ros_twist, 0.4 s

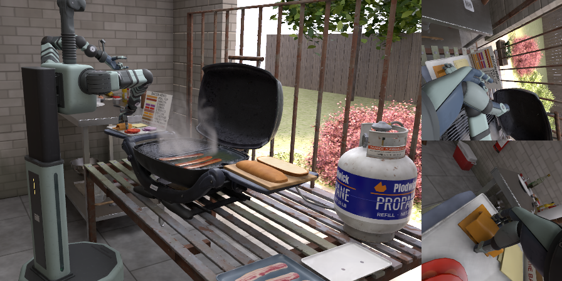R 475 163 278, 1 5 -100, 10 99 5, 61, tips 13 4 106, 18 75 106, 3 80 106, -10 79 103. L 466 117 658, 68 -73 1, -48 -43 77, 39, tips 12 -4 104, 13 -74 105, 6 -37 62, -8 -34 55. Base. Camera -949 -1776 772, 73 64 -24, 66 -75 2

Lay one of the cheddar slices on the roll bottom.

right_twist: {linear: {x: -0.001, y: 0.000, z: 0.003}, angular: {x: 0.02, y: 0.01, z: 0.00}}
right_gripper: {position: 0.062}
right_thumb: {thumb_x: 0.000, thumb_y: -0.011, thumb_z: -0.001}
right_index: {index_x: 0.000, index_y: 0.003, index_z: 0.000}
right_middle: {middle_x: 0.000, middle_y: 0.000, middle_z: 0.000}
right_ring: {ring_x: 0.000, ring_y: 0.003, ring_z: 0.000}
left_twist: {linear: {x: 0.000, y: 0.000, z: 0.000}, angular: {x: 0.00, y: 0.00, z: 0.00}}
left_gripper: {position: 0.039}
left_thumb: {thumb_x: 0.000, thumb_y: 0.000, thumb_z: 0.000}
left_index: {index_x: 0.000, index_y: 0.000, index_z: 0.000}
left_middle: {middle_x: 0.000, middle_y: 0.000, middle_z: 0.000}
left_ring: {ring_x: 0.000, ring_y: 0.000, ring_z: 0.000}
cmd_vel: {linear: {x: 0.000, y: 0.000}, angular: {z: 0.000}}
